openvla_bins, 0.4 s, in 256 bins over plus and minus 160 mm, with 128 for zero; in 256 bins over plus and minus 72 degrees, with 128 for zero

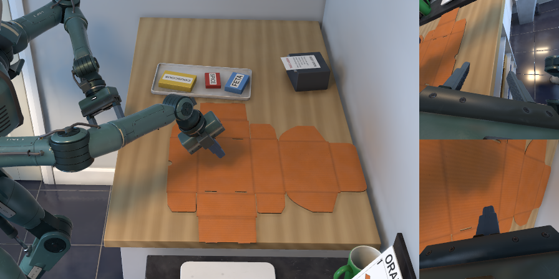R 27 35 1697, 51 55 66, 80 -59 -12, 0. L -278 -20 1796, 38 91 -14, -85 40 35, 76. Base. Camera 1187, 3 -77 -64

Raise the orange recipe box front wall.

141 134 156 131 131 127 0 128 128 128 128 128 128 176 128 128 128
